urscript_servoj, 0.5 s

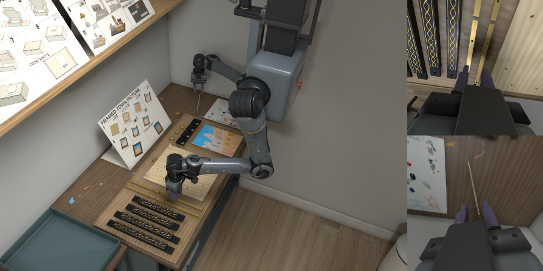R joints 25 8 26 67 -49 -95 -87, 534 -399 91, 0 1 -100, 94 34 0, 35. L joints -20 -10 25 119 -1 -98 -26, 277 364 80, 0 0 -100, 0 -100 0, 30. Torso joints 557. Base. Camera -240 1229 1370, 30 -67 -68, -90 -43 2
servoj([0.4406, 0.1356, 0.4492, 1.1699, -0.8608, -1.6619, -1.5201]) # right
rq_move(160) # right
servoj([-0.3409, -0.1733, 0.4412, 2.0801, -0.0126, -1.7041, -0.4588]) # left
rq_move(173) # left
set_torso([0.557])
set_base([0.000, 0.000, 0.0000])

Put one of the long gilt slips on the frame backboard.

servoj([0.4408, 0.1360, 0.4480, 1.1696, -0.8603, -1.6618, -1.5196]) # right
servoj([-0.3389, -0.1903, 0.4985, 1.9996, -0.0167, -1.6162, -0.5137]) # left
